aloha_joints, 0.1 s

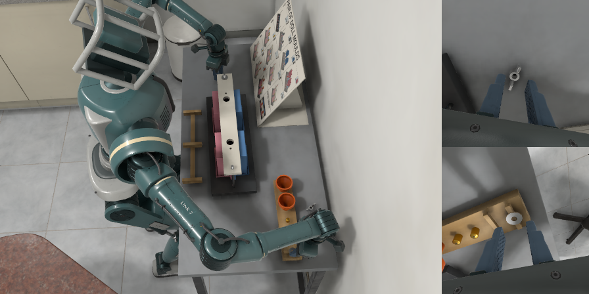R joints 77 67 -89 74 -83 94 -151, 419 -465 63, -29 12 -95, -38 -93 0, 30. L joints 87 70 -106 119 -101 74 14, 371 302 47, 0 0 -100, 60 80 0, 29. Torso joints 359. Base. Camera 149 -899 1378, 9 54 -84, 97 -24 -5
[1.514, 1.213, -1.851, 2.078, -1.757, 1.293, 0.252, 0.26, 1.340, 1.174, -1.546, 1.296, -1.449, 1.639, -2.640, 0.28, 0.359, 0.000, 0.000, 0.000]

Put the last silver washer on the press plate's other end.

[1.514, 1.213, -1.851, 2.078, -1.757, 1.293, 0.252, 0.26, 1.317, 1.165, -1.551, 1.283, -1.452, 1.612, -2.647, 0.28, 0.359, 0.000, 0.000, 0.000]
